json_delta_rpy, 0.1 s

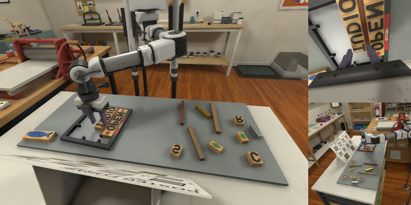R 767 -116 57, 0 0 -100, 8 100 0, 45. Base. Camera 1160 203 469, -79 -16 -59, -17 98 -4

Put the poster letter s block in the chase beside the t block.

{"arm": {"position": {"x": 1.9, "y": 10.3, "z": 13.5}, "rotation": {"roll": 0.0, "pitch": 0.0, "yaw": -3.0}}}
